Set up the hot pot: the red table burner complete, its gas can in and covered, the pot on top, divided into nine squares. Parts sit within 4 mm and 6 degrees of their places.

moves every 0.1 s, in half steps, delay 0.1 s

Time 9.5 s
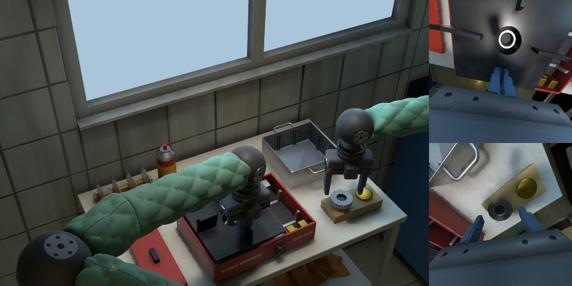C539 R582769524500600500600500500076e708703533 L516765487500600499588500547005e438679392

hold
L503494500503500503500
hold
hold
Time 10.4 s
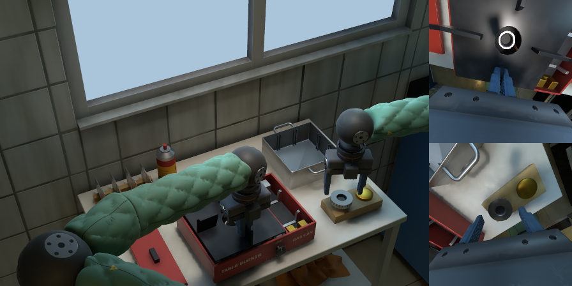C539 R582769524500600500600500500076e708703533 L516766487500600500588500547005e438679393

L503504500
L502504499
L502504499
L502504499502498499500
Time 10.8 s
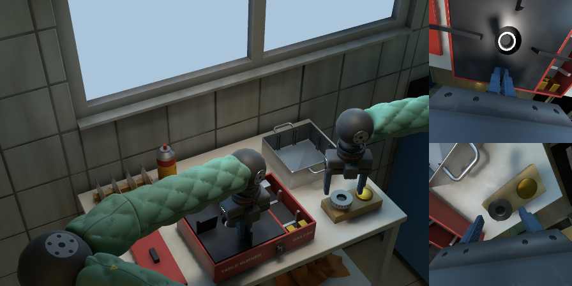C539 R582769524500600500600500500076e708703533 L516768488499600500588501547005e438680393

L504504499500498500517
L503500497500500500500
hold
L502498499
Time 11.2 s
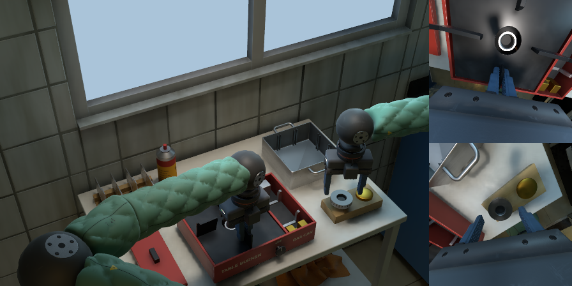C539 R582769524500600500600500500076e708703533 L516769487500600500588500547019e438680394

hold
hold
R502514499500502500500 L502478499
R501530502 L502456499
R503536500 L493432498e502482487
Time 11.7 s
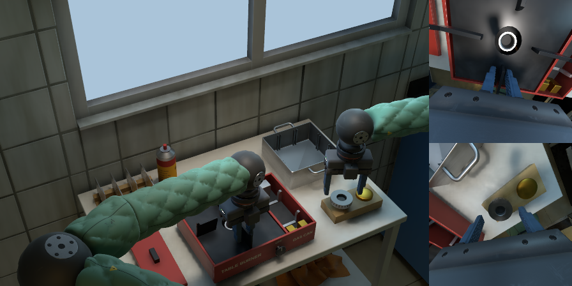C539 R582770524500600500600500500076e708703533 L516768487500600500588500547022e438680393

R503532500500502500460 L479420497e500480476
R503520497500500500460 L451426495e493490458
R502506499500500500460 L425448493500502500512e487508451
R502498499500500500460 L403476491e483526446
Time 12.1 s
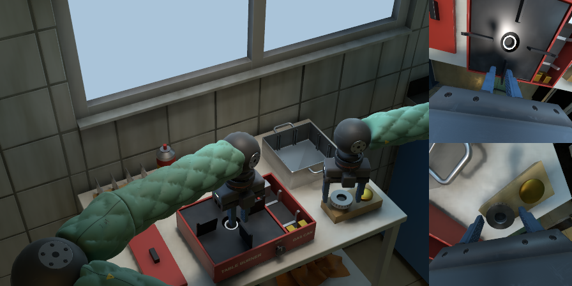C539 R582777525500600500600500499073e707707534 L511754487500600500588500547022e437677386

R500496500500500500460 L394492491e481534448
R502496499500500500490 L396502492500502500500e485534455
R502496499500500500490 L397502491e488532458
R504498499500500500490 L394510491500502503500e489534462
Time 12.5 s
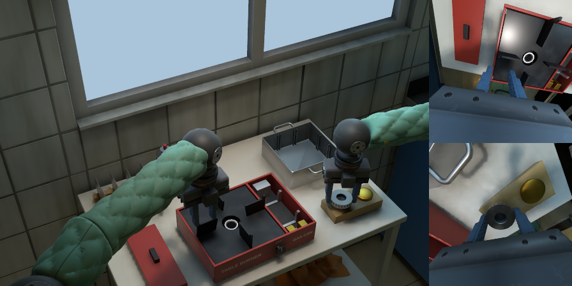C539 R582777524500600500600500499057e707707534 L490752486501600500589499546034e433683373

L400518491500502503500e490534469
L415536494e490534479
L431554493501502502500e490548488
L454568495e491548502
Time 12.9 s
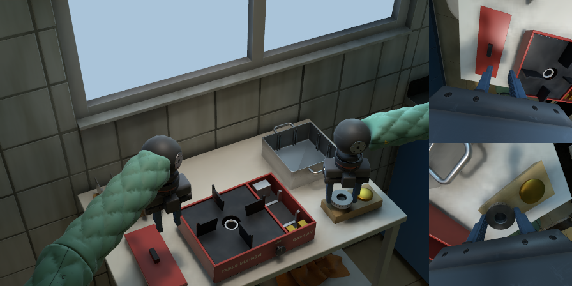C539 R582777524501600500600499499057e707707534 L469756484500600500590500545034e431690363

L472570498e494536508
L487560498e497518515
L497546497
L503524497
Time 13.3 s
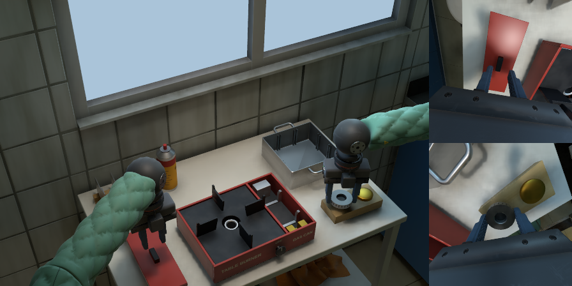C539 R582777525501600500600499499057e707707534 L461771483500600500590500544034e430698361

L503508497500500500500
hold
hold
hold
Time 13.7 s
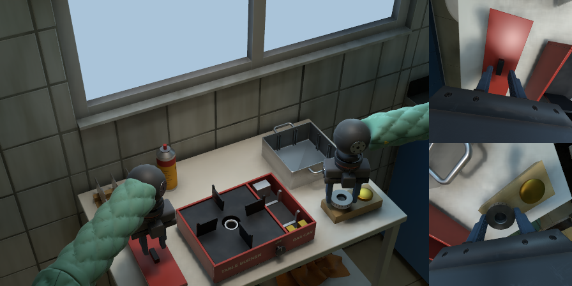C539 R582777524501600500600499499057e707707534 L461774483500600500590500544034e429699362

hold
hold
R504496499
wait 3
R502478499
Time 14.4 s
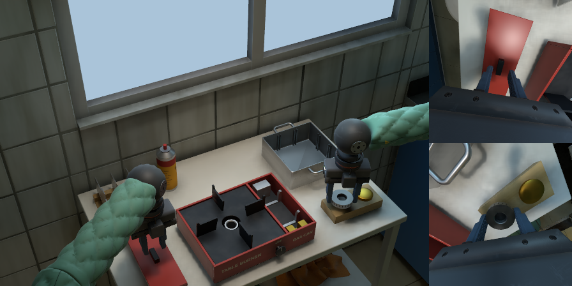C539 R582777525501600500600499499057e707707534 L461774483500600500590500544034e429699362

R502456499
R502438499e496472498
R499436496e493468498
R479436491
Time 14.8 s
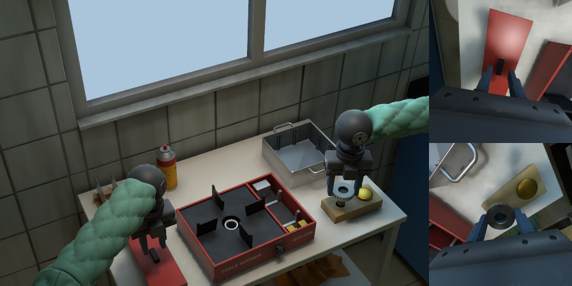C539 R582768525500600500600500499057e708703533 L461774483500600500590500544034e429699362

R454446484
R427452476
R407456469
R400456467e389476509
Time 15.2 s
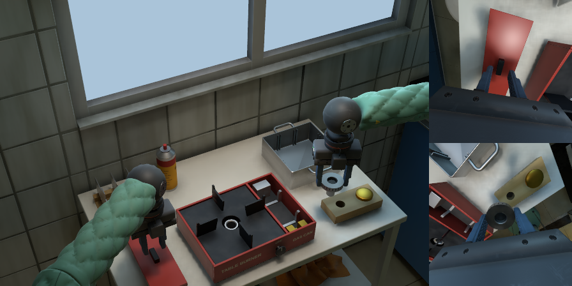C539 R571758521501600500600499499057e699697534 L461774483500600500590500544034e429699362

R402456466e393478505
R403454464e391476499 L504494499
R403456464
R403456467
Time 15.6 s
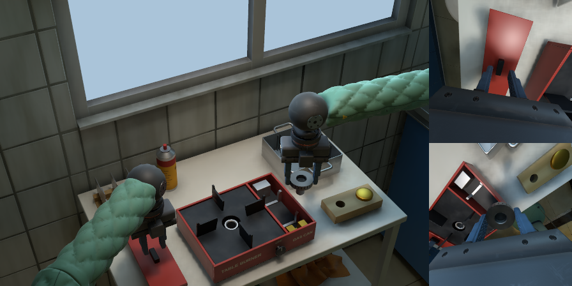C539 R550749514501600500600499499057e677691535 L461774483500600500590500544034e429699362

R400456467
R400454467
R402458466e390482476
R405474466500498503500e394492475
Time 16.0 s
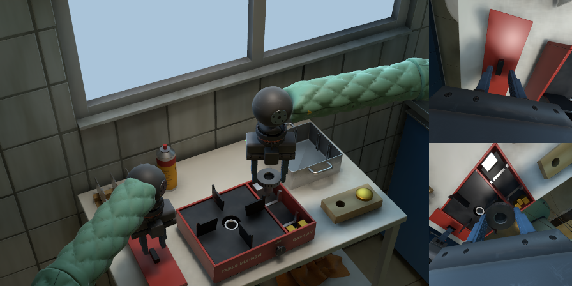C539 R529740507501600500600499499057e655686532 L461774483500600500590500544034e430699362

R409496468e397506475
R425528475
R452558484
R477578491
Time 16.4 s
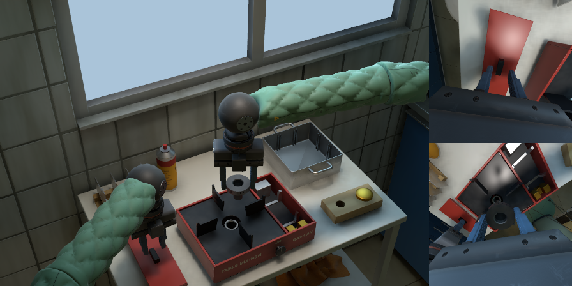C539 R511743501500600500600500500057e637685527 L461774483500600500590500544034e430699362

R493580495
R502570496
R502552499
R502526499
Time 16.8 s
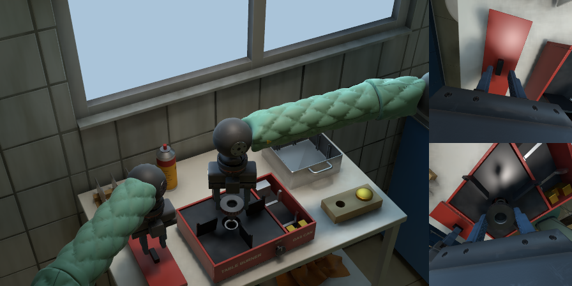C539 R509758501500600499600500500057e633694528 L461774483500600500590500544034e430699362

hold
R504496499
R504496499
hold
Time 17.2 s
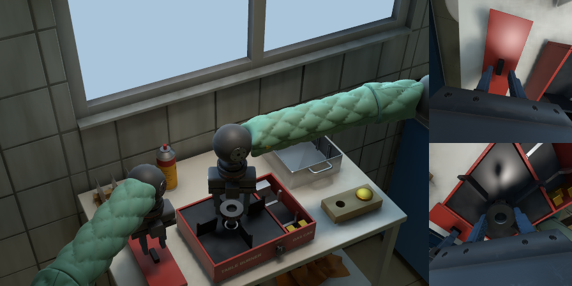C539 R509761501500600500600500500057e633696528 L461774483500600500590500544034e429699362

hold
R502498499
R502502499
R502506499
R502508499
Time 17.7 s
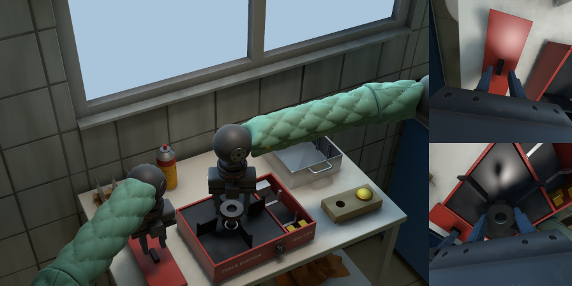C539 R509761501500600500600500500057e633696528 L461774483500600500590500544034e429699362

R502508499
R502508499
R502508499
R503510497
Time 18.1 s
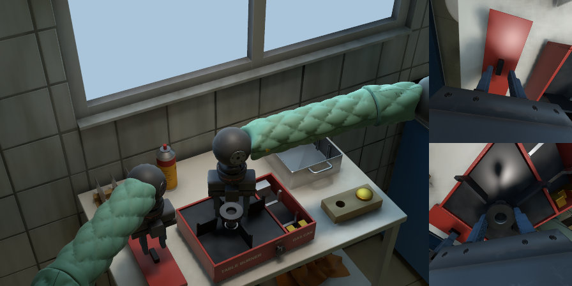C539 R509764501500600500600500500057e632698528 L461774483500600500590500544034e429699362

R504510499
R504508499
R503508500
R502508499
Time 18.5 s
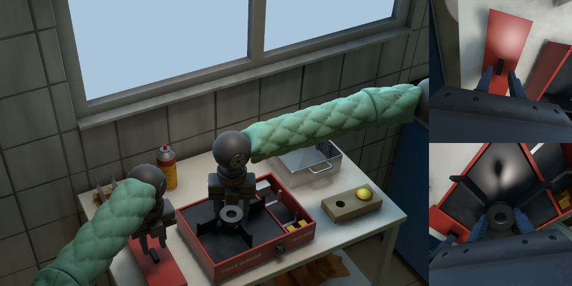C539 R509766501500600499600500500057e632699529 L461774483500600500590500544034e429699362

R502508499
R502506499
R504504499502500499513
hold
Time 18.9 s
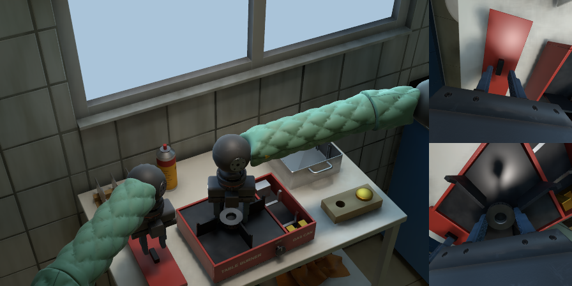C539 R509769501500600500600500500057e632700529 L461774483500600500590500544034e429699362

hold
R502496499
hold
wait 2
R502478499
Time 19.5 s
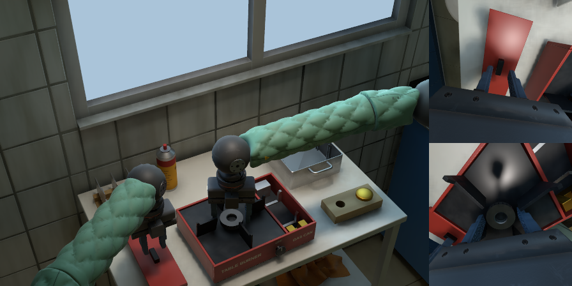C539 R509769501501600500600499500070e631700528 L461774483500600500590500544034e429699362

R504454499
R510426502e503464495
R520410504e513460497
R542410512e535464504
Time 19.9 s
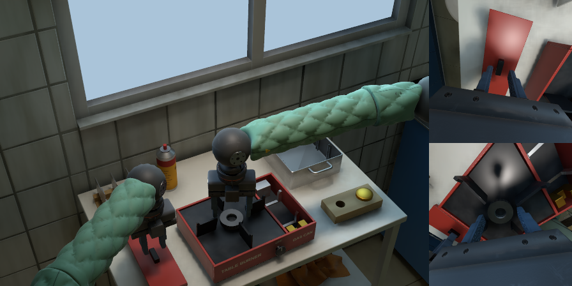C539 R509762501501600500600499500070e633696528 L461774483500600500590500544034e430699362

R567432519498500501494e556478513
R587466528
R598494532
R601512532
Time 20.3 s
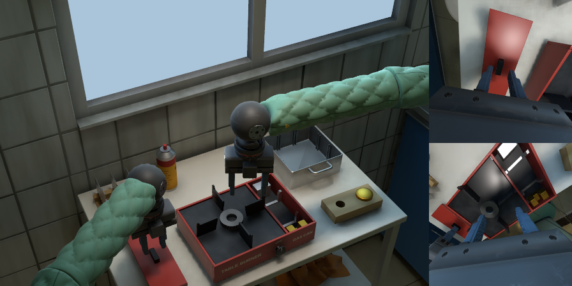C539 R521748505500600500600500500064e646689531 L461774483500600500590500544034e430699362

R600518533
R602522533
R601522532e590516510
R604522532
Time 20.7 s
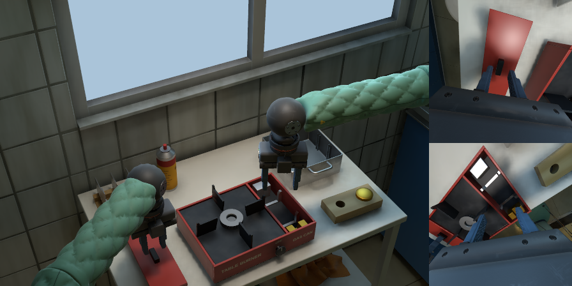C539 R541752512500600500600500500064e666692535 L461774483500600500590500544034e429699362

R604522532
R602524533
R602522533
R601520535e590518491
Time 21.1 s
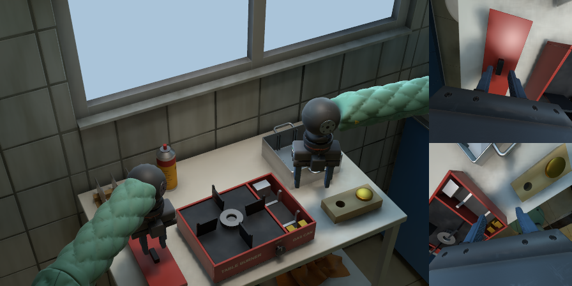C539 R562757519499600500600501500064e688695535 L461774483500600500590500544034e429699362

R602522533
R601522532
R601524532
R594528530
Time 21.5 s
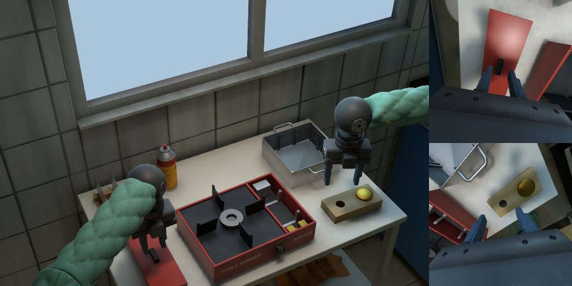C539 R583762526500600500600500500064e709699532 L461774483500600500590500544034e429699362

R580532526e568522481
R550536515
R522536507
R507524502
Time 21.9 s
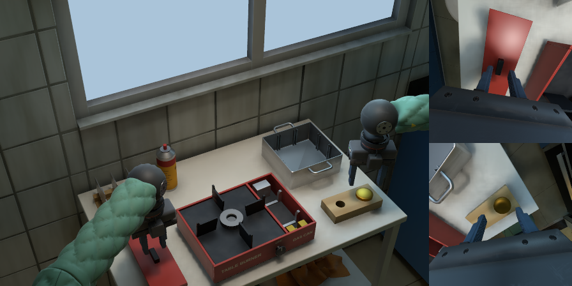C539 R599769532500600500600500500064e725703528 L462774483500600500590500544034e429699362

R503508500
hold
hold
R503510497
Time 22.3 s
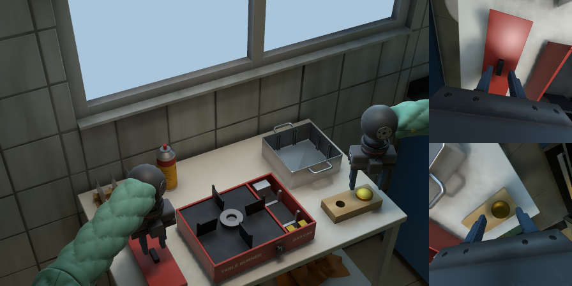C539 R599772532500600500600500500064e725705528 L461774483500600500590500544034e429699362

R503524497
R502532499
R503526500
R502516499
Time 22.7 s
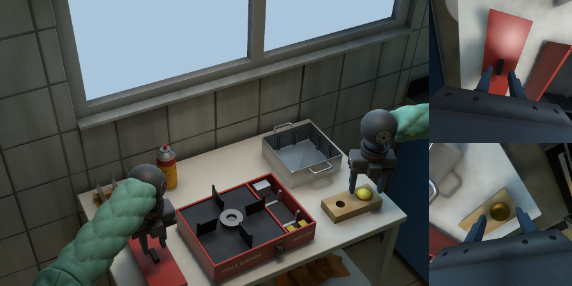C539 R600777532500600500600500500064e725707528 L461774483500600500590500544034e429699362

R503504497
hold
R503498500500500500460
R502498499500500500460
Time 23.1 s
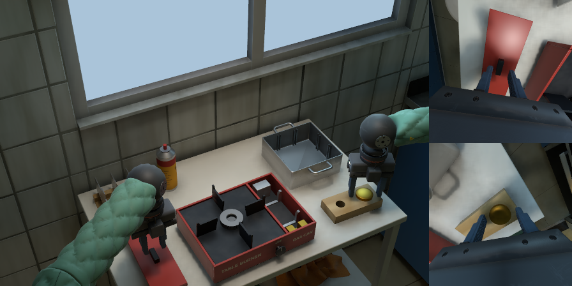C539 R600779532500600500600500500064e725709529 L461774483500600500590500544034e429699362

R502498499500500500460
R502496499501500502460
R503496500501500502490
R502496499500500500490
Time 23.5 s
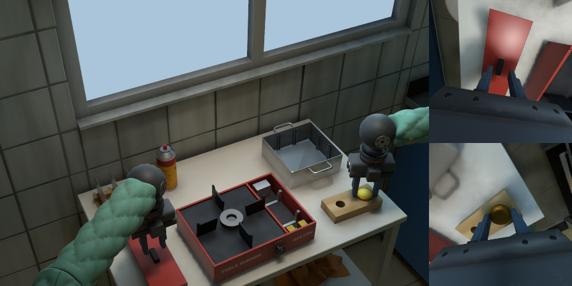C539 R599779532500600500600500500044e725709529 L461774483500600500590500544034e429699362

R502498499500500500490
hold
hold
hold
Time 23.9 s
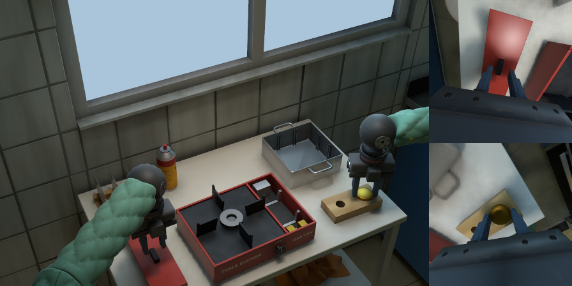C539 R599779532500600500600500500044e725709529 L461774483500600500590500544034e429699362

hold
R503478497
R500458497e493478501
R489444494
R471444488
R441450477
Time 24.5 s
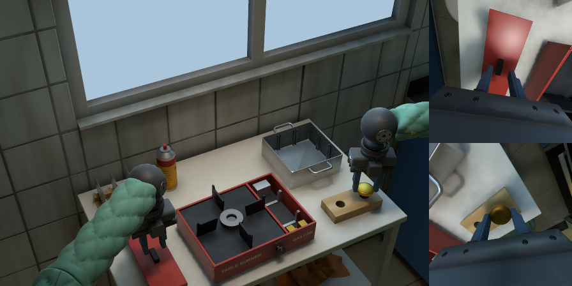C539 R599773532500600500600500500044e725705528 L461774483500600500590500544034e429699362

R414460471
R399466465
R399466465e388478523
R399462463
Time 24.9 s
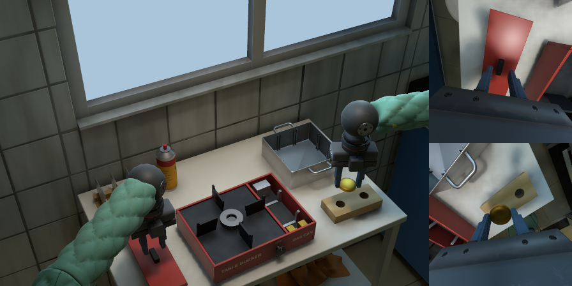C539 R583765526500600500600500500044e709701533 L461774483500600500590500544034e429699362

R398460461
R399464463
R401466464e385484504
R401464464
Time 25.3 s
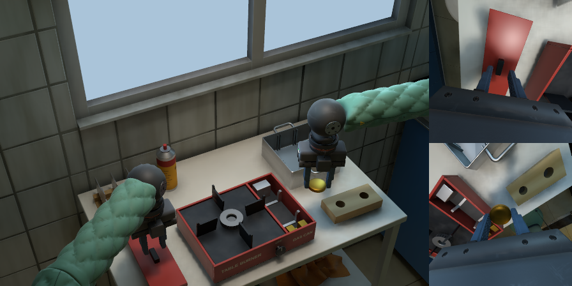C539 R561757519500600500600500500044e686696535 L461774483500600500590500544034e429699362

R401462464
R399462463
R401466464
R398466464e382488480
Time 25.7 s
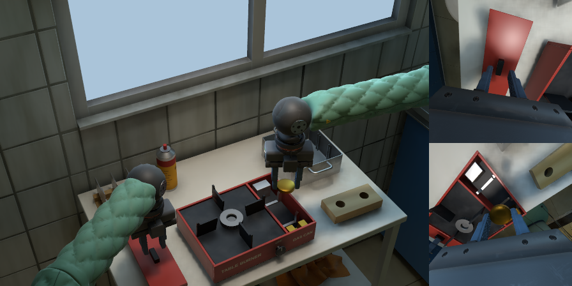C539 R540751512500600500600500500044e665691534 L461774483500600500590500544034e429699362

R398470464e383486474
R403490464
R416518470
R438548477
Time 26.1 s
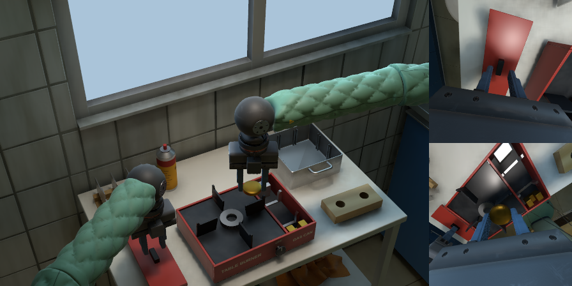C539 R519746504500600500600500500044e643688530 L461774483500600500590500544034e429699362

R461566486
R484566493
R496550495
R503526497
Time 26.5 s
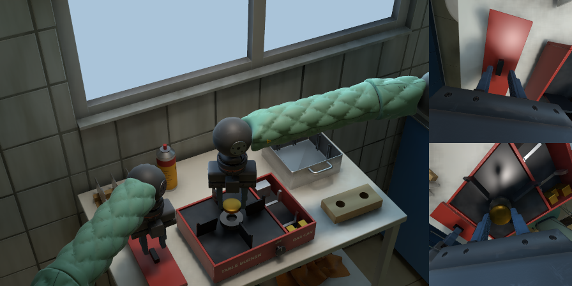C539 R509758501500600500600500500044e633695528 L461774483500600500590500544034e430699362

hold
hold
hold
R503498500
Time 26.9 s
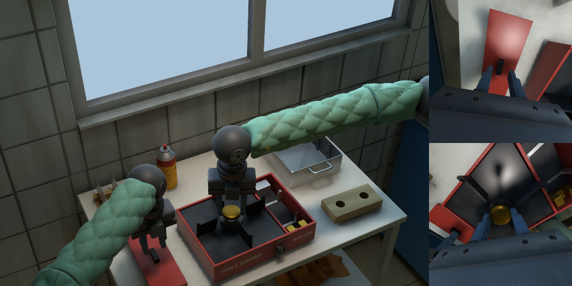C539 R509762501500600500600500500044e632697528 L461774483500600500590500544034e430699362

hold
R503498500
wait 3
R503500497
R503504495
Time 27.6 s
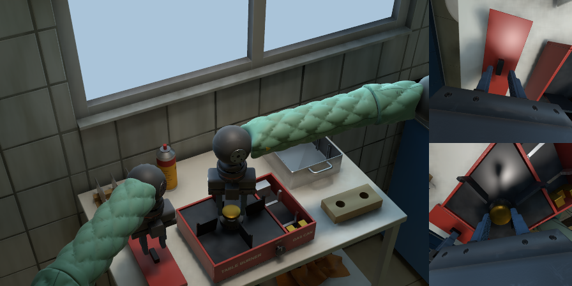C539 R509762501500600500600500500044e632697528 L461774483500600500590500544034e429699362

R503508495
R503508497
R504508499
R504506499500500500514
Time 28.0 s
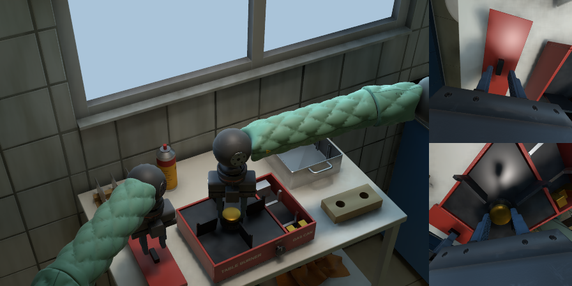C539 R509764501500600500600500500044e632698528 L461774483500600500590500544034e430699362

R503504497
R502500499
hold
hold
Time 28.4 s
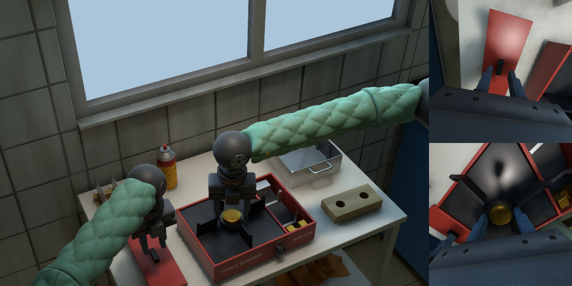C539 R509766500500600500600500500058e632699528 L461774483500600500590500544034e430699362

hold
hold
hold
R503494497
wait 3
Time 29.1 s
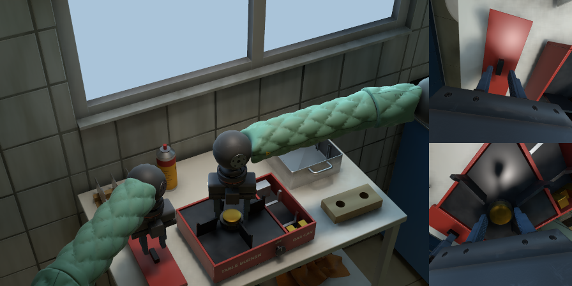C539 R509765500500600500600500500058e632699528 L461774483500600500590500544034e430699362

R502476499500502500500
R500452500498502501500
R494432511491508508500
R486430523482518516518
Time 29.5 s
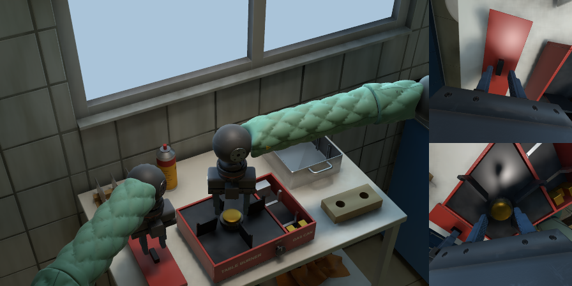C539 R508760501499600499600501499058e632697528 L461774483500600500590500544034e429699362

R477446541471528525500e523536514
R468470549464532528500e524558516
R465486554461534531500
R462486557459538532500
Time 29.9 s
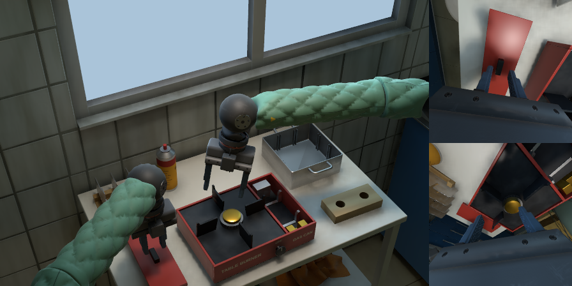C539 R502750509480596480596515478076e639701531 L462774483500600500590500544034e430699362

R463484555462536533500
R465482554462536533500
R465482557461536534500
R464482560461538534500
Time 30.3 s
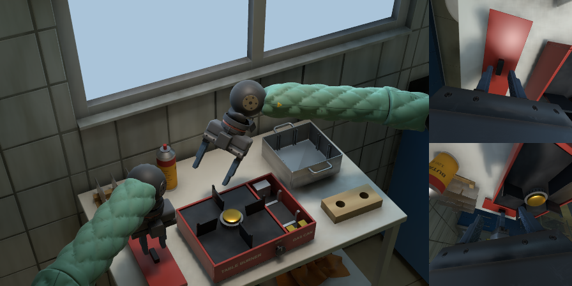C539 R494748521453580463582525448076e646716534 L461774483500600500590500544034e430699362

R464482560462536533500
R464480563461536534500
R464480563461538534500
R466482561461538534500
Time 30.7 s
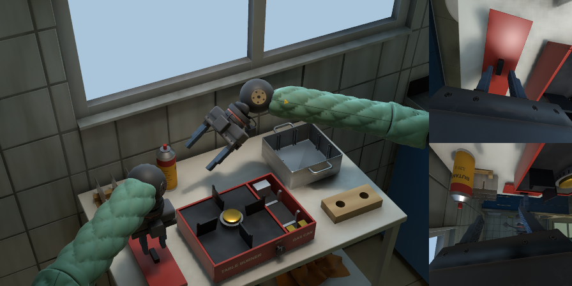C539 R486744534427555460559522423076e650733534 L461774483500600500590500544034e429699362

R467488563461536534500
R468500564462536533500
R473526558467532529500
R479552547473526523500
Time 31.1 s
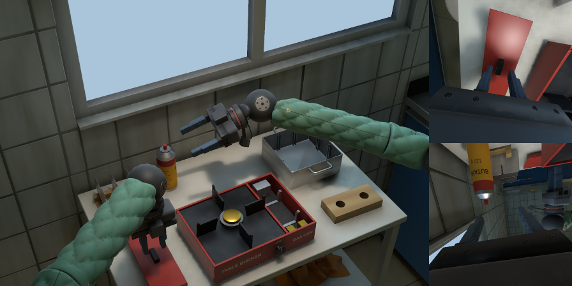C539 R479744548408526470533509406076e650749532 L461774483500600500590500544034e429699362

R487572527482516516500
R495578515489510509500
R498568504
R502550499
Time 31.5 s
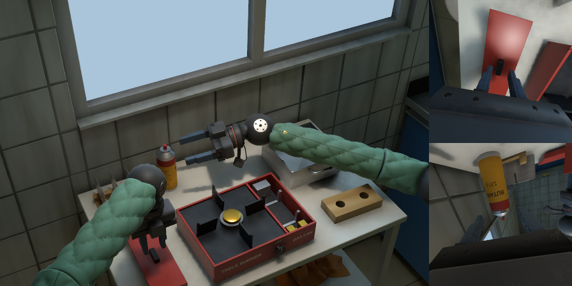C539 R477757553404514477523500403076e649767526 L461774483500600500590500544034e429699362

R501498502500500500500
hold
hold
hold
